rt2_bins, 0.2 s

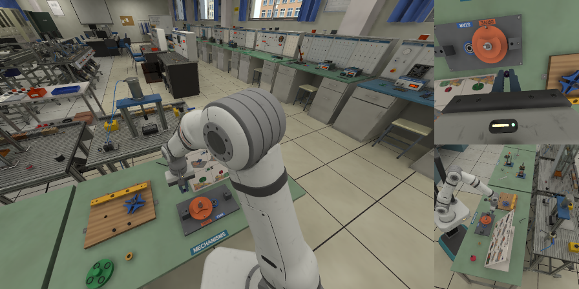R 351 356 133, -8 -5 -100, -54 84 0, 11. Base. Camera 8 162 715, 75 10 -65, 13 -99 0

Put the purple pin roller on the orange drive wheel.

0 112 104 122 128 128 128 254 128 128 128
